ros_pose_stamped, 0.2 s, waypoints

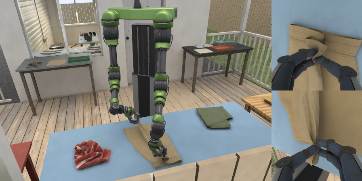R 288 82 891, -32 40 -86, 56 -65 -51, 0, tips 0 -6 141, 12 8 144, -12 8 144. L 531 380 857, -27 34 -90, 64 -64 -43, 0, tips 0 5 141, 12 -8 144, -12 -8 145. Base. Camera 1485 671 1857, -80 -39 -45, -42 91 -4
right_pose: {position: {x: 0.2877, y: 0.0821, z: 0.8914}, orientation: {x: -0.905, y: -0.332, z: 0.083, w: 0.251}}
right_gripper: {position: 0.0000}
right_thumb: {thumb_x: 0.0000, thumb_y: -0.0061, thumb_z: 0.1409}
right_index: {index_x: 0.0115, index_y: 0.0084, index_z: 0.1444}
right_middle: {middle_x: -0.0115, middle_y: 0.0076, middle_z: 0.1441}
left_pose: {position: {x: 0.5307, y: 0.3805, z: 0.8570}, orientation: {x: -0.903, y: -0.369, z: 0.061, w: 0.211}}
left_gripper: {position: 0.0000}
left_thumb: {thumb_x: 0.0000, thumb_y: 0.0051, thumb_z: 0.1410}
left_index: {index_x: 0.0115, index_y: -0.0082, index_z: 0.1444}
left_middle: {middle_x: -0.0115, middle_y: -0.0078, middle_z: 0.1445}
base: {forward: 0.0000, left: 0.0000, turn_left: 0.000}

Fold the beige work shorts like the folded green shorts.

right_pose: {position: {x: 0.3030, y: 0.0633, z: 0.8612}, orientation: {x: -0.892, y: -0.343, z: 0.088, w: 0.280}}
right_thumb: {thumb_x: 0.0000, thumb_y: 0.0089, thumb_z: 0.1328}
right_index: {index_x: 0.0115, index_y: -0.0056, index_z: 0.1380}
right_middle: {middle_x: -0.0115, middle_y: -0.0060, middle_z: 0.1380}
left_pose: {position: {x: 0.5350, y: 0.3756, z: 0.8434}, orientation: {x: -0.880, y: -0.391, z: 0.065, w: 0.260}}
left_thumb: {thumb_x: 0.0000, thumb_y: -0.0099, thumb_z: 0.1326}
left_index: {index_x: 0.0115, index_y: 0.0054, index_z: 0.1377}
left_middle: {middle_x: -0.0115, middle_y: 0.0063, middle_z: 0.1374}
base: {forward: 0.0002, left: -0.0001, turn_left: 0.000}
